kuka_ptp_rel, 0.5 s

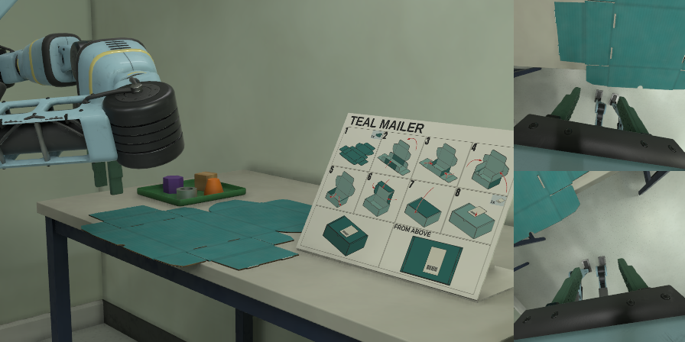R joints 125 44 -74 132 101 -101 87, 378 -162 962, 6 1 -100, 3 -100 0, 66. L joints 132 48 -89 110 100 -96 64, 482 223 953, 1 0 -100, 3 -100 0, 67. Torso joints 343. Base. Camera -49 -1476 1235, 47 86 -18, 88 -48 -1

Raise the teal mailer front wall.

R: PTP_REL {A1 -4.84, A2 -4.54, A3 -4.89, A4 -14.62, A5 -17.99, A6 6.68, A7 -14.62}
R: GRIP(0.0)
L: PTP_REL {A1 -4.30, A2 -0.79, A3 -1.87, A4 -10.70, A5 -6.17, A6 3.84, A7 -7.55}
L: GRIP(0.5)
